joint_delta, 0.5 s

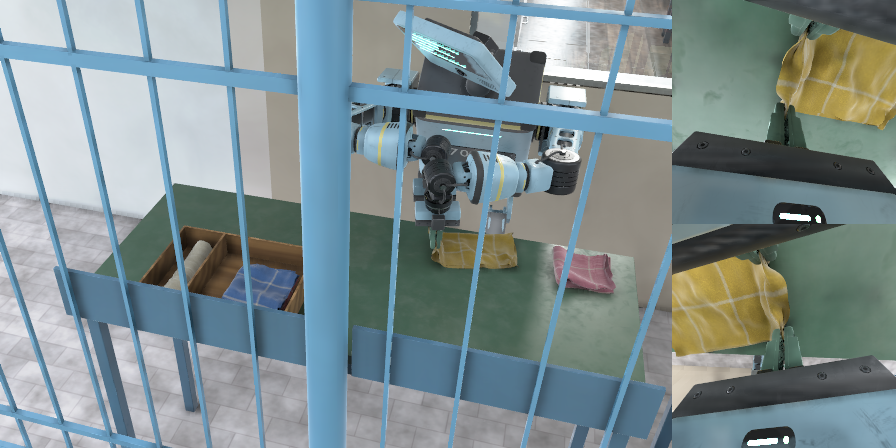R joints 130 27 -91 115 95 -87 75, 434 -58 67, 6 5 -100, 24 -97 -3, 4. L joints 127 3 -90 73 98 -94 -96, 527 -35 64, -6 2 -100, -23 97 3, 3. Torso joints 336. Base. Camera 2028 120 1170, -79 -22 -58, -27 96 0

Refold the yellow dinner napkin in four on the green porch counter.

R527433515466527480544502 L522565512573522493500497
